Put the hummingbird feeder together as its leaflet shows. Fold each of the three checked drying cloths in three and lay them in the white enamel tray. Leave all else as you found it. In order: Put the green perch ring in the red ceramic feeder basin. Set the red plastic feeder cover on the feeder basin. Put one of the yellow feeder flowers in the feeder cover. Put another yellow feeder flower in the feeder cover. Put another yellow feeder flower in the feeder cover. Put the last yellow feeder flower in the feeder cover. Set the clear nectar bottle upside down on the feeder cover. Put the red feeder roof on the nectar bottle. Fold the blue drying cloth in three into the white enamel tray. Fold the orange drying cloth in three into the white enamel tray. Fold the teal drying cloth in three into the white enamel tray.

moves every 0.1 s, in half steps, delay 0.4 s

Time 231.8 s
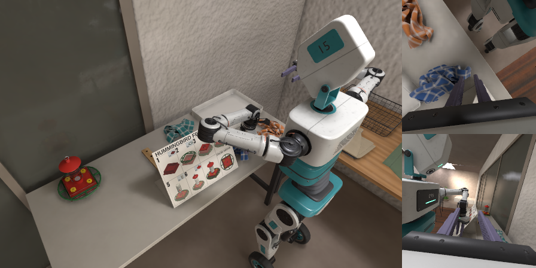C543 R615676545423500436436500577055e732680550 L563758490500600500515500401030e510673439

L496554499
L497546500
L500532500
L501516498
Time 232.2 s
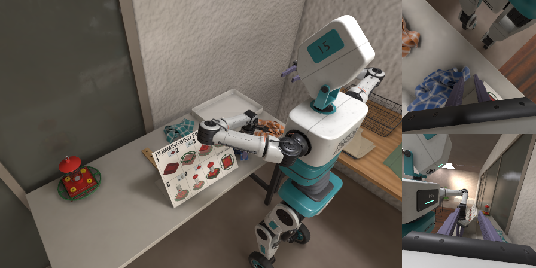C543 R615676545423500436436500577055e732680550 L562766489500600500499500400030e510676439

hold
hold
hold
L501506498497500500490
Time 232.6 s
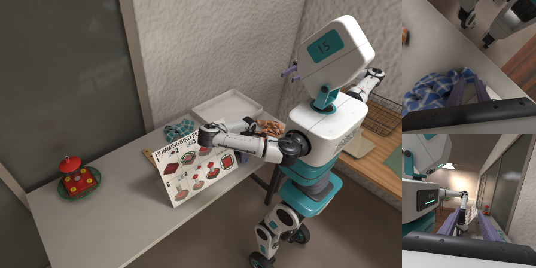C543 R615676545423500436436500577055e732680550 L561776489500600500498500400030e510682440

L501504498497500500490
L500504497498500499490
L500506497497500500490
L500504497499500502490
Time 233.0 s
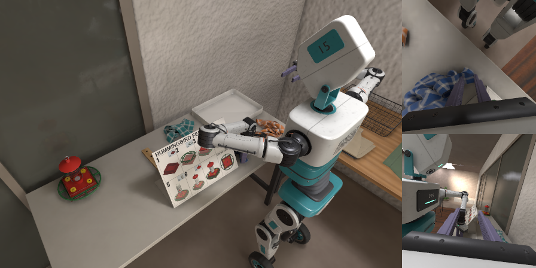C543 R615676545423500436436500577055e732680550 L561776489500600501498501400029e510682440

L501504496497500500495
L500506494497500500495
hold
hold
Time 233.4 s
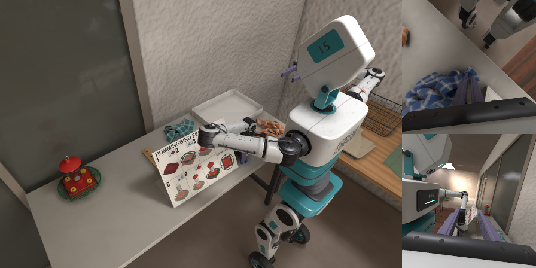C543 R615676545423500436436500577055e732680550 L562776489500600501498501400009e510682440

hold
L498492496
L498478496
L500468500
L501466498
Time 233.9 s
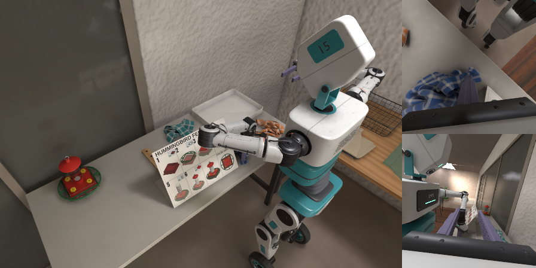C543 R615676545423500436436500577055e732680550 L562776489500600501498501400000e510682440

L500480500
L500494500
hold
hold
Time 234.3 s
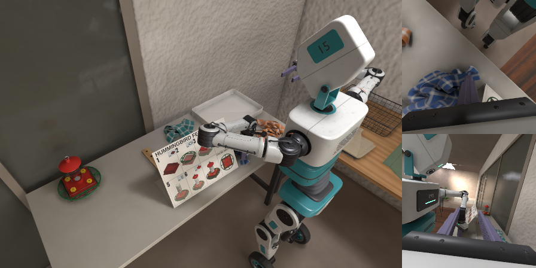C543 R615676545423500436436500577055e732680550 L561772489500600500498500400000e510680440

L508494499500500500540
L513490500500500500540
L508494499500500500540
L503498500500500500540
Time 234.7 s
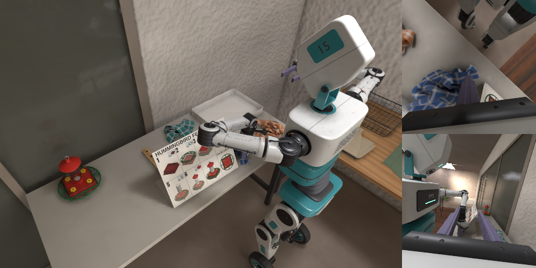C543 R615676545423500436436500577055e732680550 L561769489500600500498500400000e510678439

L500500500500500500540
L500500500500500500531
hold
hold
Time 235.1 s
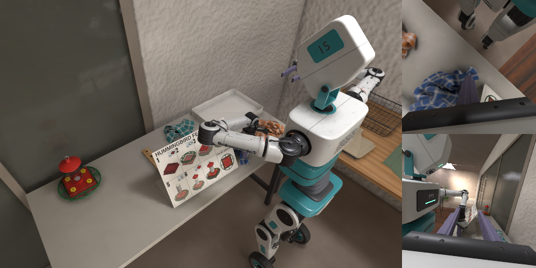C543 R615676545423500436436500577055e732680550 L563768489500600500498500400009e510678440

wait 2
L490510497506496500492
L481522494508492499500
L485528496506494500500e496508483
L496528499
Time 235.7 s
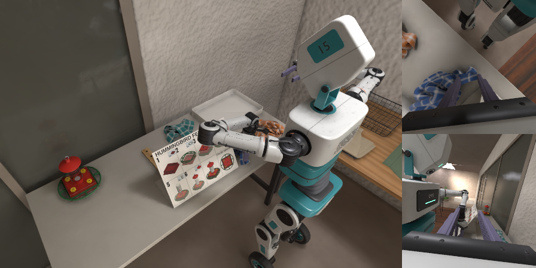C543 R615676545423500436436500577055e732680550 L563768489500600500498500400050e510678440

L502524501
L500520500
L500514500
L500510500
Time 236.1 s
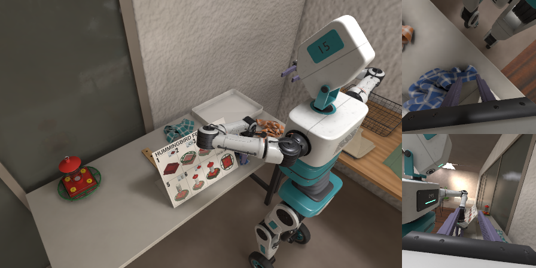C543 R615676545423500436436500577055e732680550 L560772488500600504502504400042e509680436

L500508500
hold
hold
hold
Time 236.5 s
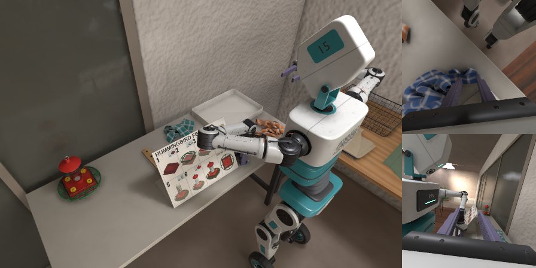C543 R615676545423500436436500577055e732680550 L561776488500600504502504400042e509682437

L498508499500500500490
L498506499500500500490
L498506499501500498490
L498508499503500500500
hold
L501508498502500501490
hold
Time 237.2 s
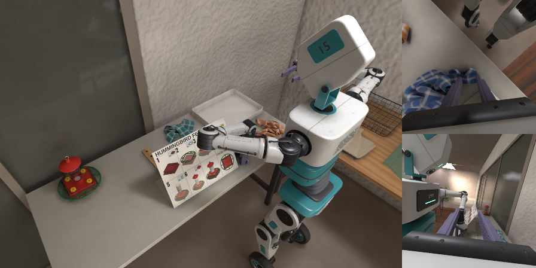C543 R615676545423500436436500577055e732680550 L561776488500600505502505400042e509682437

hold
hold
hold
hold
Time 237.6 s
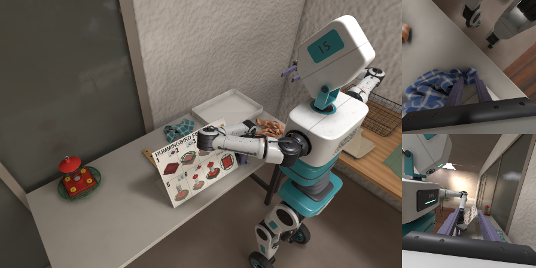C543 R615676545423500436436500577055e732680550 L561776488500600507502507400033e509682436

hold
L500506497500500500490
L500506497500500500490
L500506497498500499493
L500506497498500499493
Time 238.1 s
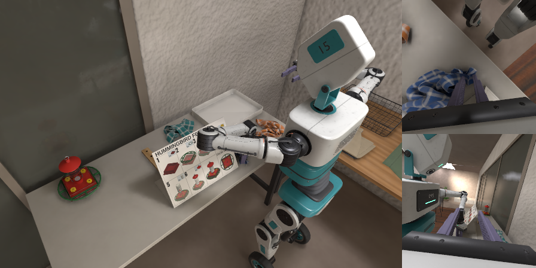C543 R615676545423500436436500577055e732680550 L561776488500600507502507400023e509682436

hold
hold
hold
hold
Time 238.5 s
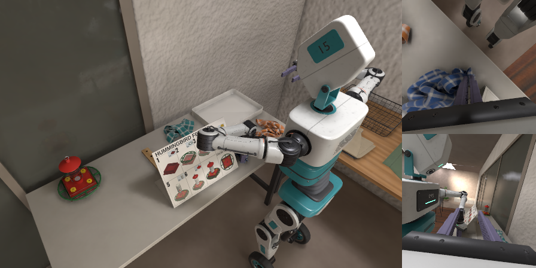C543 R615676545423500436436500577055e732680550 L561776488500600507501507400006e509682436

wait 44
L500504497
hold
L498504499500500500490
hold
hold
hold
hold
hold
